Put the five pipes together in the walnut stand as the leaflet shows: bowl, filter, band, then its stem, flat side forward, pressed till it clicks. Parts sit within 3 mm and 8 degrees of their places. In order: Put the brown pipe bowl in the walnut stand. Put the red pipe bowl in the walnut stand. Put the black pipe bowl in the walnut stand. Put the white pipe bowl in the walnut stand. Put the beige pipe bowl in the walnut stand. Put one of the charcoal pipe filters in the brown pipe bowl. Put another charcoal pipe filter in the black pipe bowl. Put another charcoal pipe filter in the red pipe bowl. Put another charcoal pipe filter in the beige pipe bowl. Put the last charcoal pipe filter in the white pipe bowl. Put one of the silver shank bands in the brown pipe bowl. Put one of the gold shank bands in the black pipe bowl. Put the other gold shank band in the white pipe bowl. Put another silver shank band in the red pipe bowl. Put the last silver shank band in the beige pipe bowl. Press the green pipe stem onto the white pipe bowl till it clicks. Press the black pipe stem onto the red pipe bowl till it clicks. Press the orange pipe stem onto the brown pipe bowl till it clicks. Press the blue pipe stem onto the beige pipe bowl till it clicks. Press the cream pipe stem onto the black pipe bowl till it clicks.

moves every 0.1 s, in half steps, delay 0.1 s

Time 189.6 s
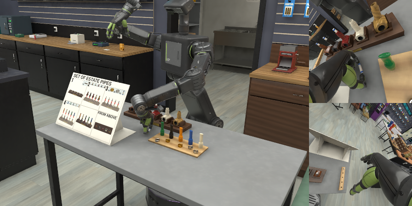C519 R448546677500600500417500444096t515488623i521606624m504606625r487607622l472604602e438536749 L493658589499600500473499404026t515482607i516425608m507456565r490459559l478459553e550585583

Li500498500m500500506r500500504
L502488502500498500500t502488500i501511500m499500506r500501505l501501505
L502466502500496500500
L500462502500488498500i501511500
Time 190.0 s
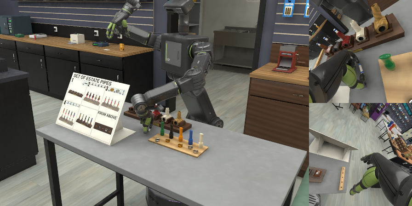C519 R448546677500600500417500444096t515488623i521606624m504606625r487607622l472604602e438536749 L493657589499600500474499404020t516478607i517428608m506457573r490459564l479461558e550584583

L500476500502476496500t501495500
L500490500502468494500t499505499i500503499m500500499
L502496498502464494500t499506500i500501500m501500500
L502496500502464494500t500501500i500501500
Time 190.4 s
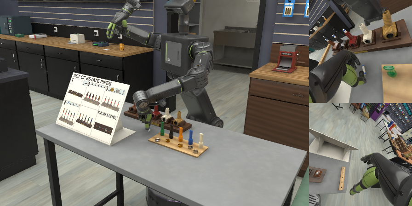C519 R448546677500600500417500444096t515488623i521606624m504606625r487607622l472604602e438536749 L493652588502600501492501400012t517473606i518435607m506457574r490460566l479461560e553582582

L500494500502464494500m500500501
L500494500502464494500t501496500
L502496498502462494500t500497498i501504498m500500499
L502496500502462494500t501492496i502509496m500500497r500500497l500500497
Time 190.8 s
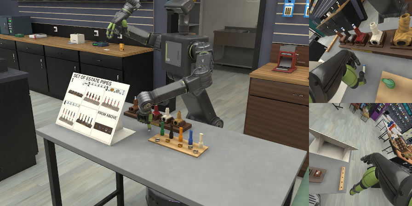C519 R448546677500600500417500444096t515488623i521606624m504606625r487607622l472604602e438536749 L493652588507600504520503402010t517472607i518436608m506457574r490460566l479461560e558582581

L500494500502464496500t500499499i500502499m500499500r499500500l500501500
L500494498502464496500t500500501i499497501r500500501l500500501e520492494
L500496498504464494500i499494503m500500502l500500502
L502498500502464494500m500500501r500500501
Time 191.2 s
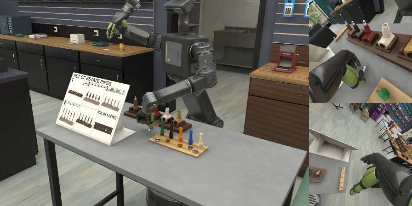C519 R448546677500600500417500444096t515488623i521606624m504606625r487607622l472604602e438536749 L493651587509599510550504413008t518470606i518437607m506456574r490460566l479461560e565581580

L502502500502464494500
L502502498502464494500
L500502500502464494500
L500502500502462494500
